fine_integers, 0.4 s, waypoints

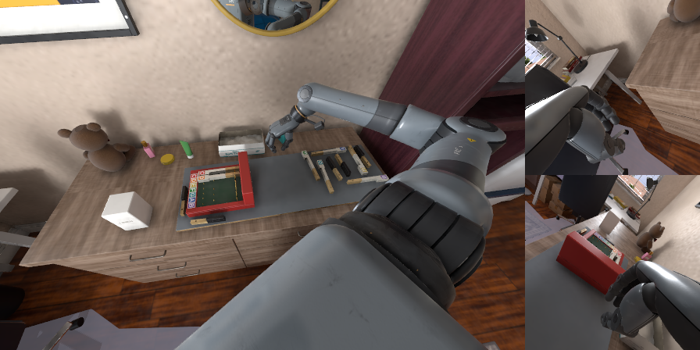R 475 -432 166, 3 2 -100, 51 86 3, 18, tips 17 29 123, 25 64 125, 6 64 124, -13 40 66. L 439 453 175, 2 -1 -100, -90 -43 -1, 23, tips 17 -27 124, 25 -67 125, 6 -67 125, -14 -68 121. Base. Head -38 52. Camera 109 -82 650, 49 -36 -79, -61 -79 -2
47525,-43170,16624,8168,30070,383,1819,1676,2919,12330,2501,6361,12468,560,6414,12441,-1312,4034,6644,43902,45290,17530,26523,-16775,311,2334,1718,-2689,12368,2532,-6679,12450,560,-6665,12462,-1442,-6763,12110,0,0,0,-6550,9024

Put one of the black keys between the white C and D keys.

44662,-48537,16624,14235,27751,364,1691,1702,3000,12299,2484,6316,12445,560,6420,12438,-1318,4033,6655,43942,45332,17472,26522,-16777,316,2347,1719,-2605,12364,2581,-6712,12492,560,-6682,12469,-1491,-6797,12115,39,9,-4,-6517,9026
